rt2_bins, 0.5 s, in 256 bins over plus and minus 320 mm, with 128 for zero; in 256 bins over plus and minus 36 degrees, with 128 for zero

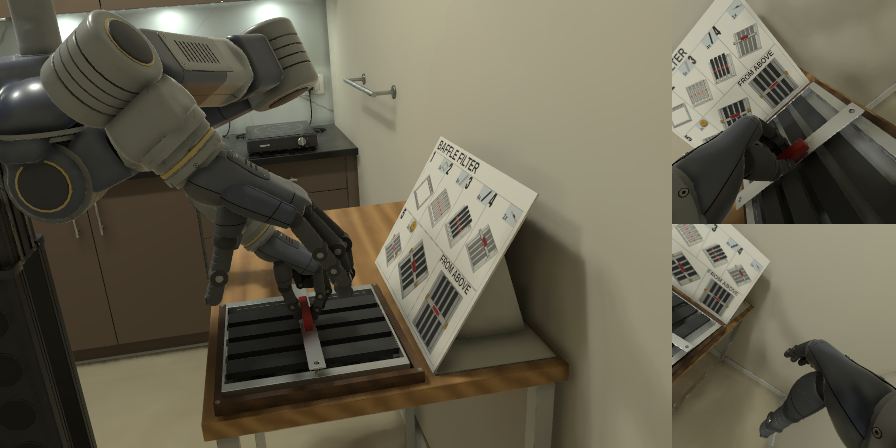R 329 -473 1136, 0 0 -100, 100 0 0, 96, tips 15 -12 123, 21 106 124, 4 106 125, -13 107 122, -28 104 102. L 375 -137 925, 1 1 -100, -99 11 0, 8, tips 16 -39 126, 21 -63 127, 3 -61 126, -10 -40 66, -21 -39 60. Base. Camera 317 -968 1370, 14 93 -34, 98 -17 -7

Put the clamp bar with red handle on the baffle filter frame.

0 128 128 128 128 128 128 0 128 128 128 128 128 128 128 128 128 128 128 128 128 128 128 128 128 122 128 128 128 255 128 128 128 128 128 128 128 128 128 128 128 128 128 128 128 128 128 128
